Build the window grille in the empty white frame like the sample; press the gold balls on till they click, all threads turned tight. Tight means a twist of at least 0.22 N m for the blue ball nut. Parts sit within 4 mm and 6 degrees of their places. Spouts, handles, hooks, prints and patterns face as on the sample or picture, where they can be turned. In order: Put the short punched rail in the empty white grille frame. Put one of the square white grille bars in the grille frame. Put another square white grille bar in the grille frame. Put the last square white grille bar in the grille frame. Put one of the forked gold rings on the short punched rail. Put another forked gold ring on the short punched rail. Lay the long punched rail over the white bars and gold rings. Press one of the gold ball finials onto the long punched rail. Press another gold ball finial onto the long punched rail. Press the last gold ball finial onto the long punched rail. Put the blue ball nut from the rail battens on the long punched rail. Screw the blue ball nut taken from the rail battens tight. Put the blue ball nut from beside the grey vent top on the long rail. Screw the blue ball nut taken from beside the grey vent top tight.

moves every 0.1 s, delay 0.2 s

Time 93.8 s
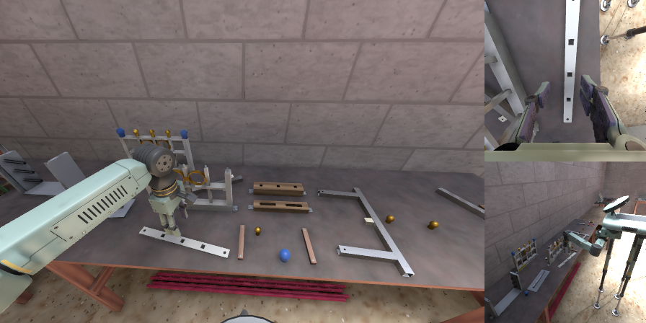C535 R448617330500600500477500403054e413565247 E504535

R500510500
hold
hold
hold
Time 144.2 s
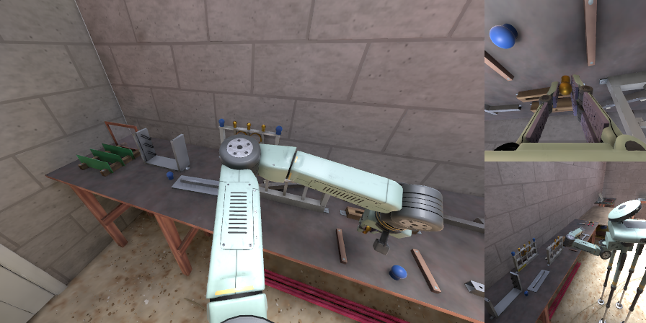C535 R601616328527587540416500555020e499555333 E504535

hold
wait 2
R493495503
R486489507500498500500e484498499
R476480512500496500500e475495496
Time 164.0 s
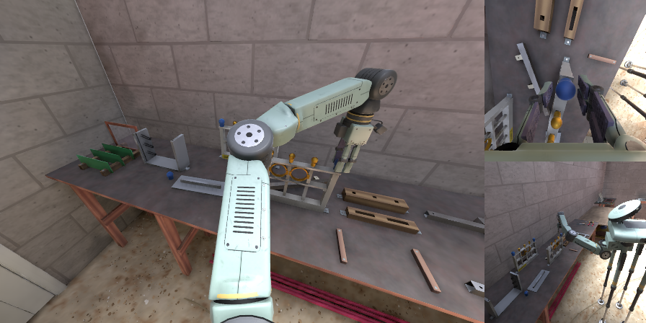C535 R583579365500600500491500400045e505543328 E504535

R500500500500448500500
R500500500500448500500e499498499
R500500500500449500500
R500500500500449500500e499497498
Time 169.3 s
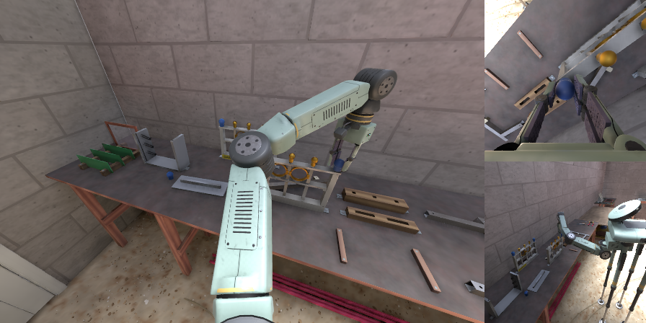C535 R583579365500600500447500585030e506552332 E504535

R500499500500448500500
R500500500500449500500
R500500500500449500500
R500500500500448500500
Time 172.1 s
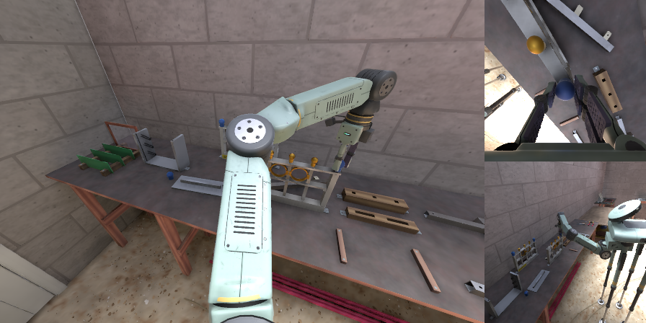C535 R583579365500600500581500558031e504541327 E504535

R501500501500552500500
R501500500500551500500
R500500500500553500500
R500500501500553500500
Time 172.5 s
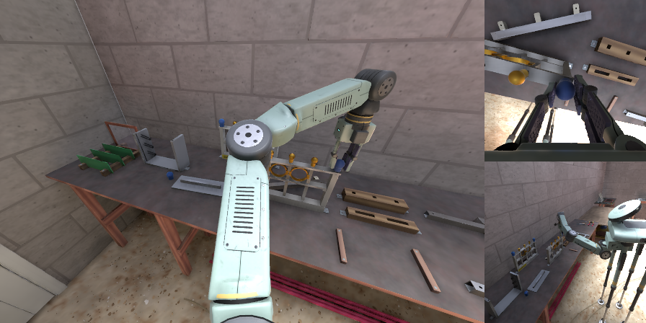C535 R583579365500600500599500484030e505545329 E504535

R500500501500552500500
R500500500500551500500e502511504
R500500500500551500500
R500500500500552500500
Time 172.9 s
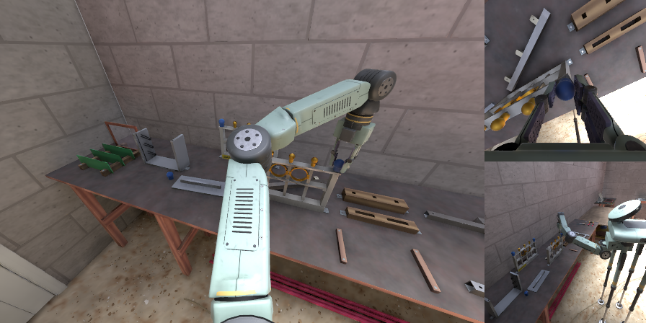C535 R583579365500600500558500419030e505548330 E504535

R500500501500552500500
R500500501500553500500e499496498
R500500501500551500500
R500500501500551500500
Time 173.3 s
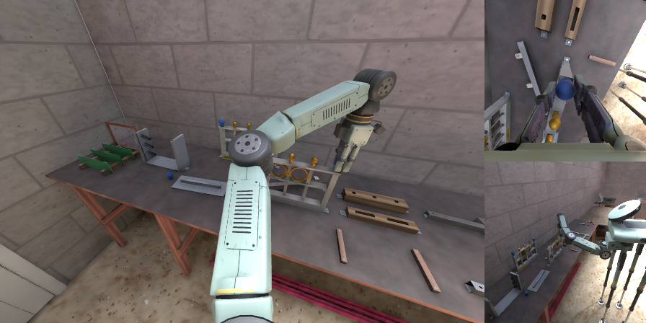C535 R583579365500600500484500401030e506551331 E504535

R500500501500551500500
R500500501500552500500e500498499
R500500501500552500500e499494498
R500500501500552500500
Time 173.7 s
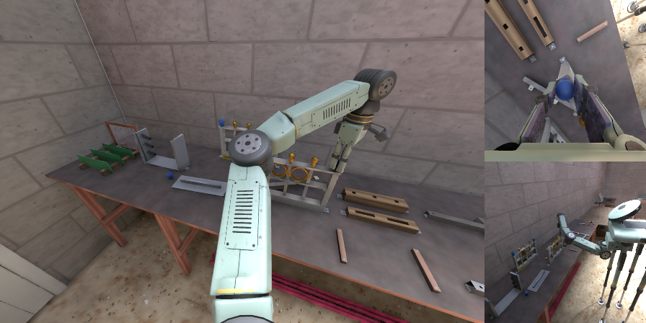C535 R583579365500600500426500433030e506551331 E504535

R500500501500551500500
R500500501500552500500
R500500501500552500500
R500500501500552500500
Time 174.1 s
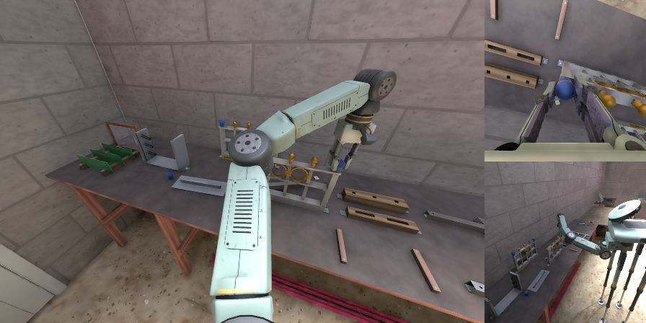C535 R583579365500600500401500514030e506551331 E504535

R500500501500548500500
R500500501500529500500
R500500501500511500500
hold
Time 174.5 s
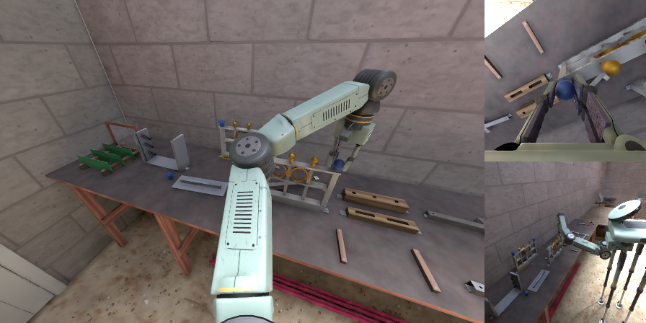C535 R583579365500600500432500573030e507553332 E504535

hold
R500500501500478500510e496486495
R500500501500456500500
R500500501500448500500
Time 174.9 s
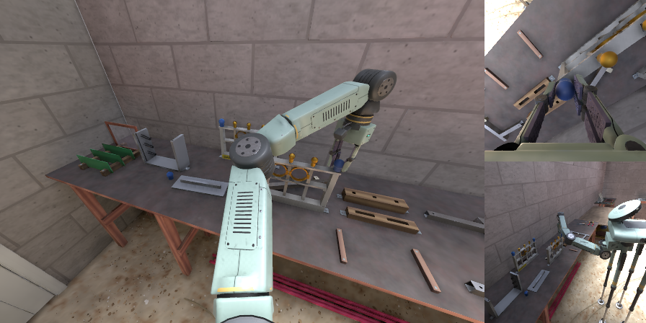C535 R583579365500600500446500584030e507553332 E504535

R500501500500448500500
R500500500500448500500
R500499500500448500500
R500500500500448500500
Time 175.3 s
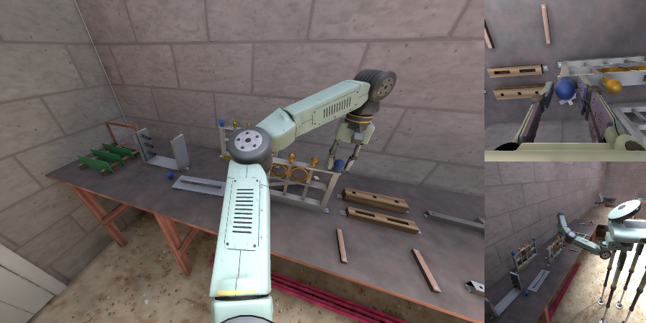C535 R583579365500600500404500529041e505548330 E504535

R500500500500447500500
R500500500500448500500
R500500500500448500500
R500500500500449500500
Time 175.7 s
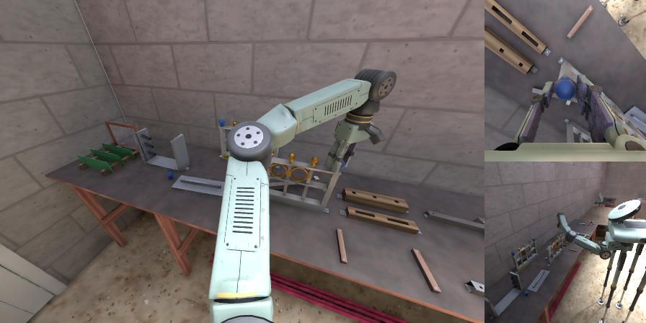C535 R583579365500600500411500454041e505545329 E504535

R500500500500448500500
R500500500500449500500
R500500500500448500500
R500500500500449500500e499496498
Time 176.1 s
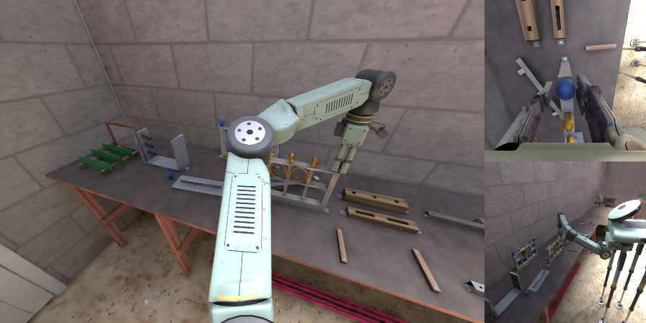C535 R583579365500600500470500405041e504541327 E504535

R500500500500448500500e499499499
R500500500500447500500e499504502
R500499500501448500500
R500500500500448500500e499500500
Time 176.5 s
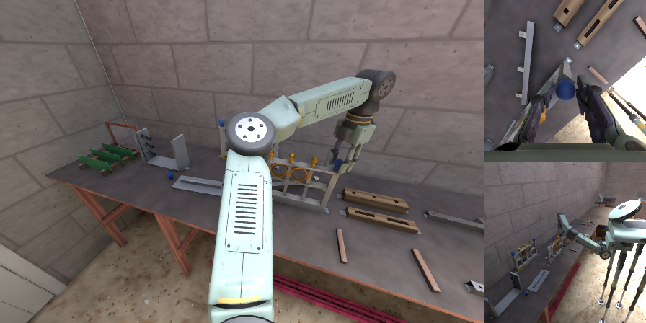C535 R583579365500600500545500411041e504539326 E504535

R500500500500449500500e500504502
R500501500500448500500
R500500500500448500500e500497498
R500499500500448500500e500502501
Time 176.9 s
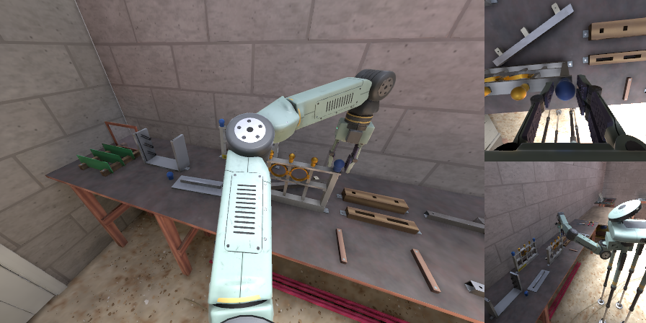C535 R583579365500600500595500469041e504540327 E504535

R500500500500448500500
R500501500500448500500e500501500
R500500500500454500460e501504502
R500500500500492500500
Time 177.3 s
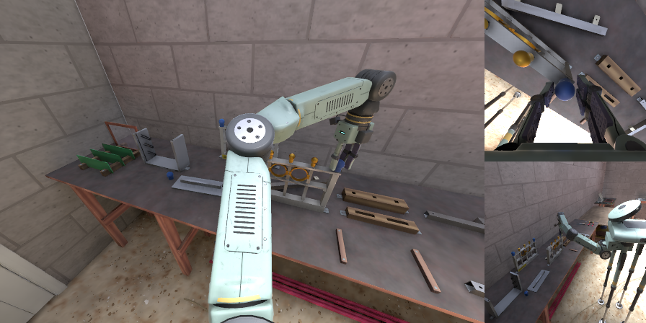C535 R583579365500600500594500535041e504540326 E504535

R500500500500531500500
R500500500500548500500
R500500501500552500500
R500500501500552500500
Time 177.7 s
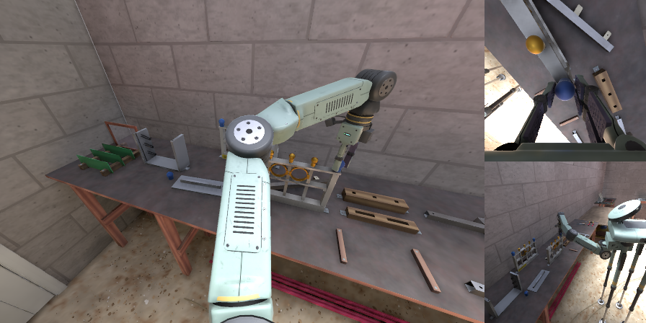C535 R583579365500600500582500558032e504542327 E504535

R500500501500553500500
R501500501500551500500
R501500501500552500500
R501500501500551500500
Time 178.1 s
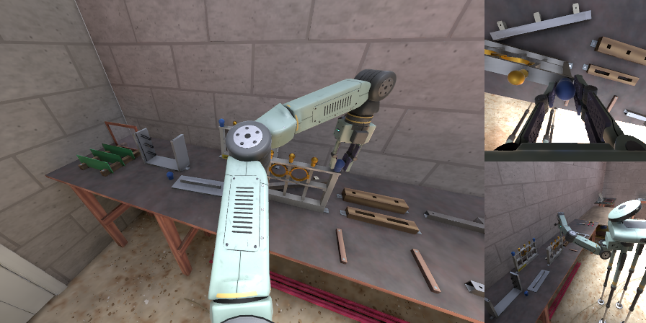C535 R583579365500600500599500484030e504545329 E504535

R501500501500553500500
R501500501500552500500
R501500501500552500500
R501500501500552500500
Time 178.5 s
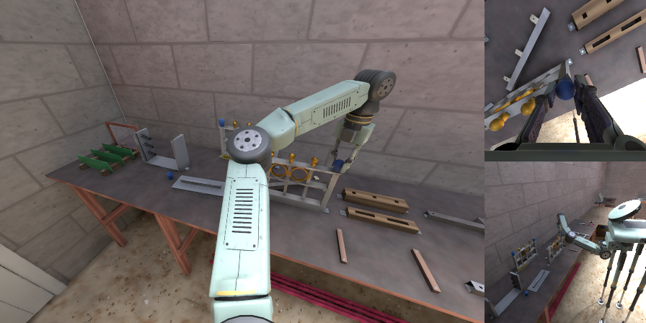C535 R583579365500600500558500419030e505548330 E504535

R501500501500552500500
R500500501500552500500e499498499
R500500501500552500500
R500500500500553500500
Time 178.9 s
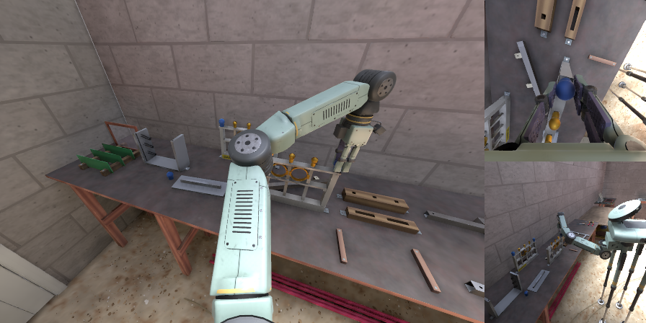C535 R583579365500600500494500400030e506551331 E504535

R501500500500552500500
R501500500500552500500e500495498
R500500500500552500500
R500500501500552500500
